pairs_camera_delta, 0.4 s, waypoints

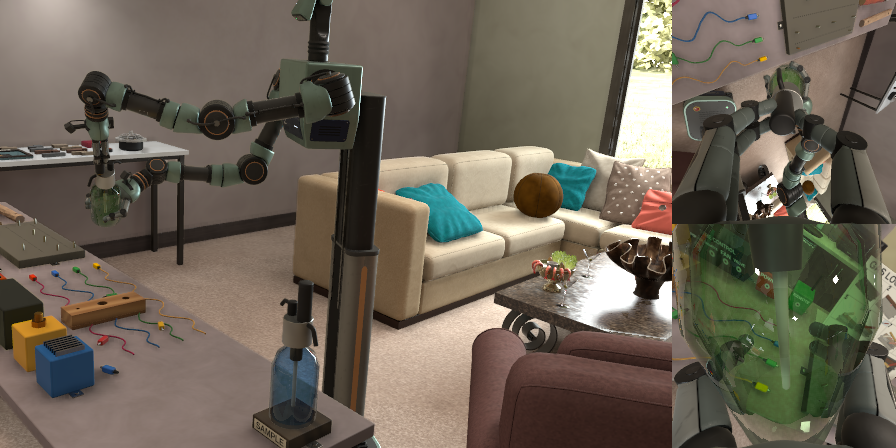R -731 -42 1985, -61 56 -56, -77 -58 25, 61, tips 0 -43 144, 12 35 145, -12 36 145. L -672 -194 1837, -22 66 72, -40 -74 55, 17, tips 0 18 145, 12 -16 146, -12 -16 146. Base. Camera 720, 7 -96 -26

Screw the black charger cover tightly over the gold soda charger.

R: position x=+3 y=-1 z=+0 rotation rx=+1.8 ry=-4.3 rz=-5.0 grip=-15 thumb thumb_x=+0 thumb_y=+31 thumb_z=-6 index index_x=+0 index_y=-25 index_z=-4 middle middle_x=+0 middle_y=-23 middle_z=-4 | L: position x=+2 y=+0 z=+2 rotation rx=-12.3 ry=+33.1 rz=+37.6 grip=-15 thumb thumb_x=+0 thumb_y=-15 thumb_z=-6 index index_x=+0 index_y=+11 index_z=-4 middle middle_x=+0 middle_y=+11 middle_z=-4 | base forward=+0 left=+0 turn_left=+0.0
